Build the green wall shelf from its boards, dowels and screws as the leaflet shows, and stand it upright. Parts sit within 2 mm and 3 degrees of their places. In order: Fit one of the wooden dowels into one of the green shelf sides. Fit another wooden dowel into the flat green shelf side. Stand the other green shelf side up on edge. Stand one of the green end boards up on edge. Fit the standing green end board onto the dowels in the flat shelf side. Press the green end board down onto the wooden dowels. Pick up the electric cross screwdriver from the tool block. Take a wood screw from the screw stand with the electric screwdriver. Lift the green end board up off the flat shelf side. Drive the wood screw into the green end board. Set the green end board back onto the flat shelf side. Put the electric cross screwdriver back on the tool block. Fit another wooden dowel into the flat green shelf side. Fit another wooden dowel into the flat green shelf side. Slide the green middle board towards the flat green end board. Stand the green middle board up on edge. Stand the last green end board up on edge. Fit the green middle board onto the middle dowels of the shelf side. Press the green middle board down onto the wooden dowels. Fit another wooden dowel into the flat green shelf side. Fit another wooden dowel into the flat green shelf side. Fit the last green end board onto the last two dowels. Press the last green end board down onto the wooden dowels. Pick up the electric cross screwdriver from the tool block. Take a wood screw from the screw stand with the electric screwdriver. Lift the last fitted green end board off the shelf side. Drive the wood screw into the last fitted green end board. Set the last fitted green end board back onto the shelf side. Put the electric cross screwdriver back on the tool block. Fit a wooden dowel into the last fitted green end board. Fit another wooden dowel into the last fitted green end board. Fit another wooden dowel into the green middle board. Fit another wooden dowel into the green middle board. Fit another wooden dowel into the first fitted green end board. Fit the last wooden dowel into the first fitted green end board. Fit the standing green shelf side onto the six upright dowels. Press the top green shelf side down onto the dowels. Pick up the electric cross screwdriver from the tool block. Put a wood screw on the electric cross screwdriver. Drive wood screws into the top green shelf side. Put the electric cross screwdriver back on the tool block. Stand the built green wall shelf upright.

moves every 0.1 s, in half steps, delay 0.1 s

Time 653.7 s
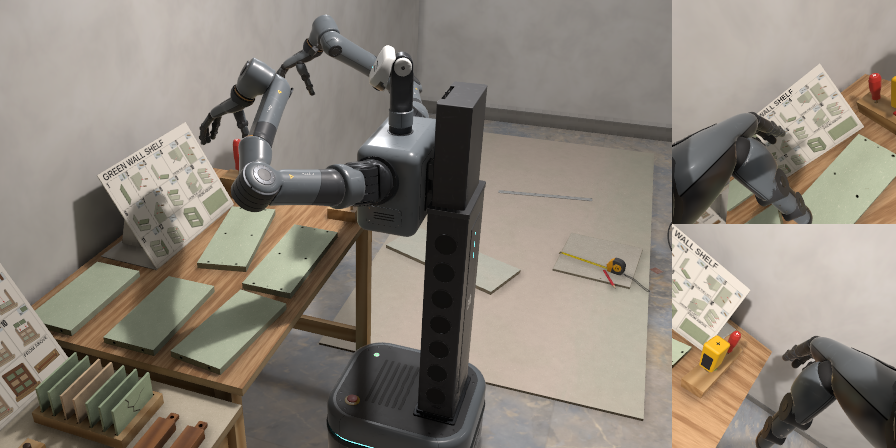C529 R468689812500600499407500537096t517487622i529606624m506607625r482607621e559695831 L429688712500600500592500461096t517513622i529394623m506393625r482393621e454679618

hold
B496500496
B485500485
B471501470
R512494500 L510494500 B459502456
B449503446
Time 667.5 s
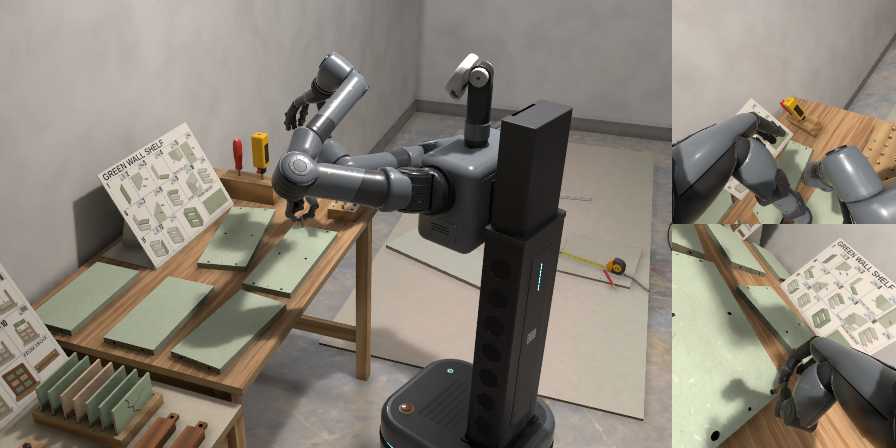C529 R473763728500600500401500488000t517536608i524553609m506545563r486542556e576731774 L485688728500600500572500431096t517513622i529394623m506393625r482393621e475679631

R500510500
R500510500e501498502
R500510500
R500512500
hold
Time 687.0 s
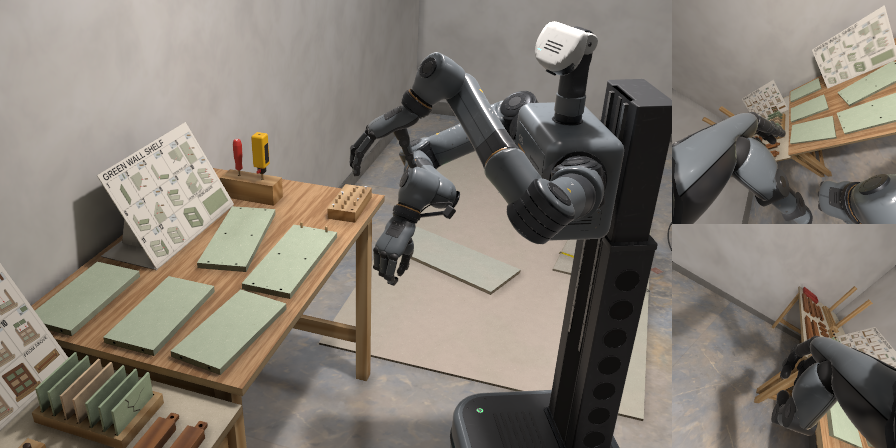C529 R536730591500600500443500418007t518529608i525563609m506544575r487540566e552703698 L528659595500600500600500508096t517513622i529394623m506393625r482393621e597649523

B501497571
B501497565
R499500502 B500497558
R499500502 B500497548
B500497535
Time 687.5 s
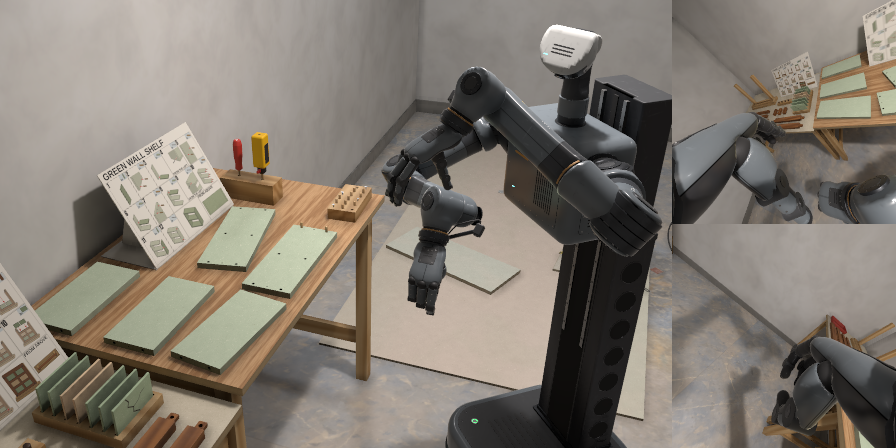C529 R552730566500600500465500406007t518529608i525563609m506544575r487540566e541702675 L543659568500600501595500533096t517513622i529394623m506393625r482393621e626649515

L499498504 B500497524
R497500503 B500497512
R496500504 B503497501
B510497490
L496502501 B521497482
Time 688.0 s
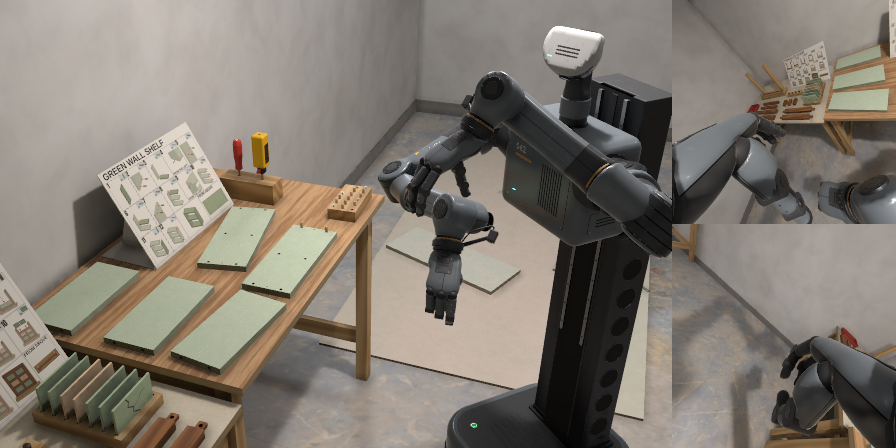C529 R555730562500600500470500405007t518529608i525563609m506544575r487540566e539703673 L547658563500600501593500537096t517513622i529394623m506393625r482393621e627649514

B531497479
B541497479
L493502499 B549497474
B556498466
B561498460
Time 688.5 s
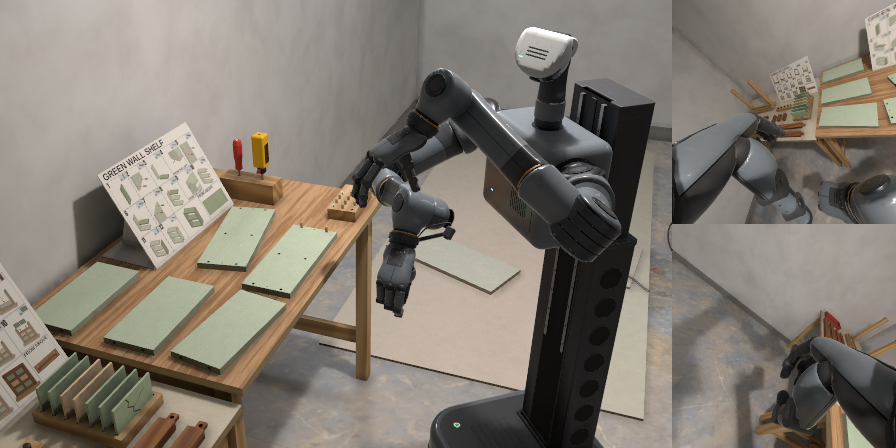C529 R525730570500600500456500410007t518529608i525563609m506544575r487540566e523703682 L516659572500600501597500523096t517513622i529394623m506393625r482393621e585649512

B566498453
B568498448
R496502503 B568498446
B567498445
B564498447
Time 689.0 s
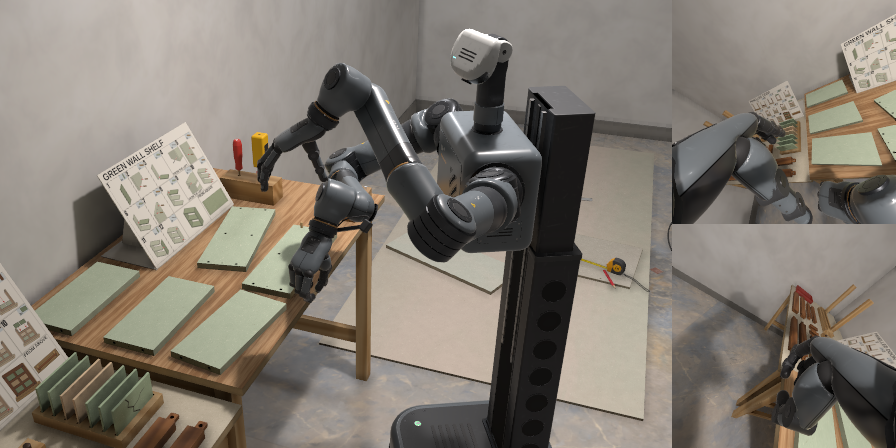C529 R477730588500600500438500422007t518529608i525563609m506544575r487540566e500703698 L469659592500600501600500502096t517513622i529394623m506393625r482393621e523649518

B560499449
B554499454
B547500459
B539500465
B529501473
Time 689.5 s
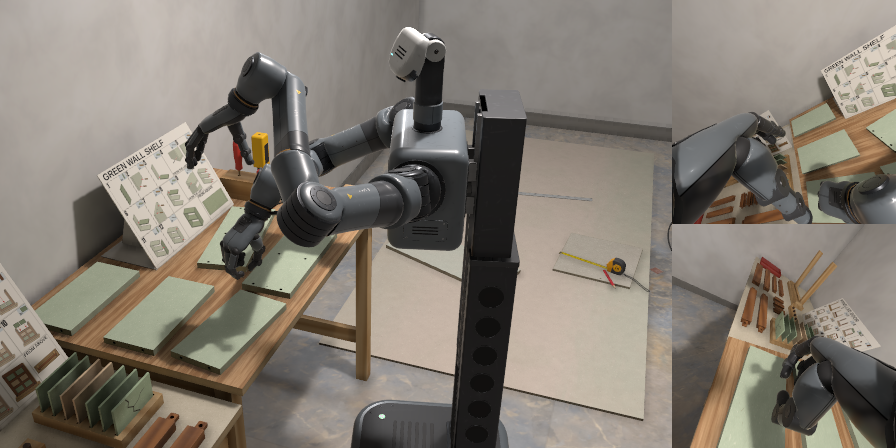C529 R441730611500600500425500434007t518529608i525563609m506544575r487540566e485703714 L434659617501600500599499483096t517513622i529394623m506393625r482393621e477649533

B519501481
R507496497 B509501490
L507496495
L507498495
hold
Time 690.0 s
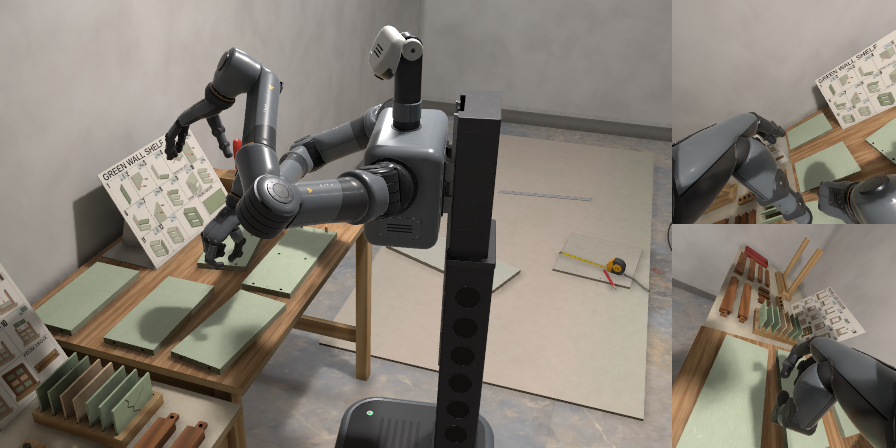C529 R434730618500600500422500438007t518529608i525563609m506544575r487540566e482703717 L427659623500600500598500479096t517513622i529394623m506393625r482393621e469649536

hold
hold
hold
hold
hold
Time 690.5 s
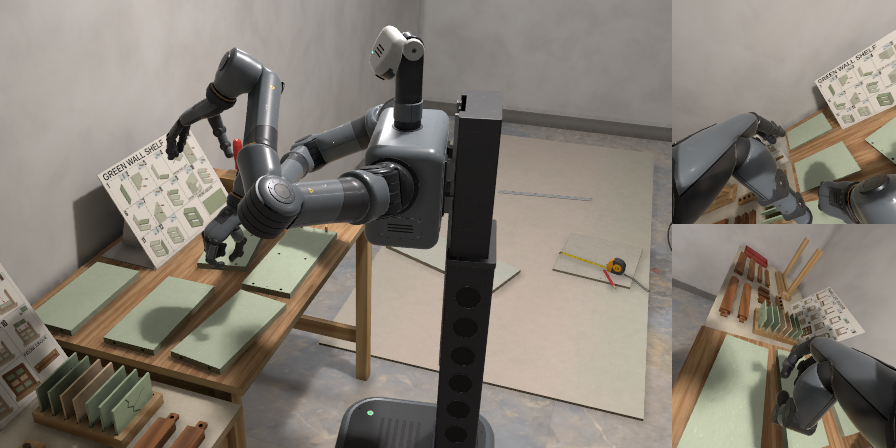C529 R434730618500600500422500438007t518529608i525563609m506544575r487540566e482703717 L427659624500600500598500479096t517513622i529394623m506393625r482393621e469649536

hold
B500500500
Lt509495502i500496498m500499500
Lt540471501i502485493m500489498r500496499
Lt559440486i503476486m500477494r499485494
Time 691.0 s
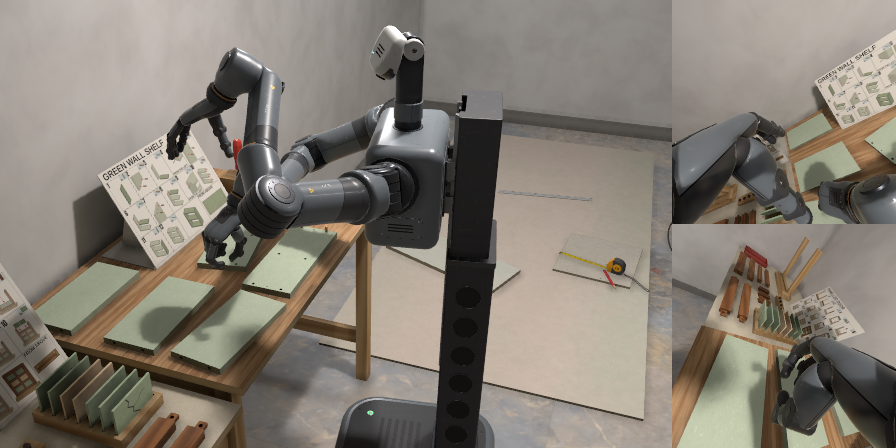C529 R434730618500600500421500438007t518529608i525563609m506544575r487540566e482703717 L427659624500600500598500479096t522510623i529393623m506392625r482393621e469649536

Lt550416466i503470479m500463483r498477488
Lt509411453i503473477m500467480r497474484
Lt485438464i502485485m500482487
Lt484471482m500493493r499489491
Lt489492497i499504504m500501501
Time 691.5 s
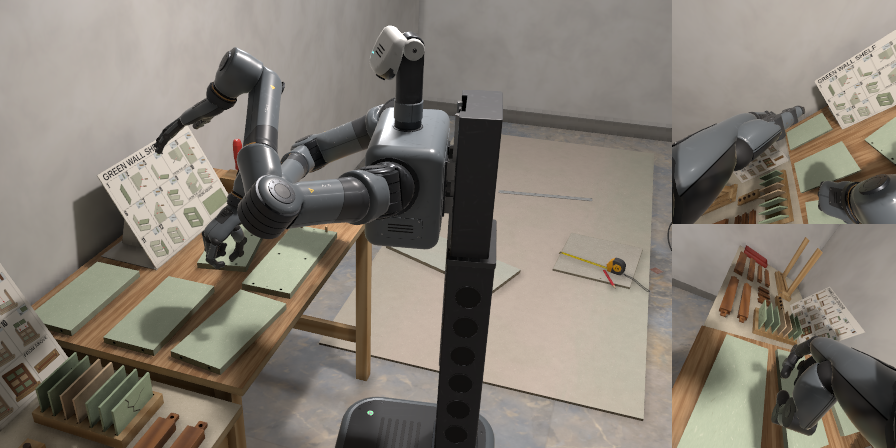C529 R434730618500600500421500438007t518529608i525563609m506544575r487540566e482703717 L427659624500600500598500479032t569404577i533360600m506352605r479363605e469649536

Lt494508507i497527520m500526516r501511508
Lt489522513i494558527m500579513r505555518
Lt479536511i492578517m500596481r508591494
Lt467544500i494564503m500575454r507583456
Lt470536494r503546448
